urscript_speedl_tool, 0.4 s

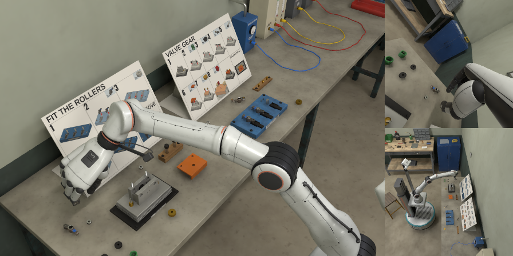R -316 972 792, -30 94 18, -61 -4 -79, 15, tips 22 41 176, 22 93 178, 9 61 105, -14 57 94, -30 56 85. Base. Camera 1099, 0 67 75, 100 0 0

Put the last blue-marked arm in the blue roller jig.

speedl(in_tool([0.023, 0.101, 0.148, -0.23, -0.15, -0.60]), a=5)
rq_move(227)
set_thumb([0.000, 0.000, 0.000])
set_index([0.000, 0.000, 0.000])
set_middle([0.000, 0.000, 0.000])
set_ring([0.000, 0.000, 0.000])
set_little([0.000, 0.000, 0.000])
set_base([0.000, 0.000, 0.000])
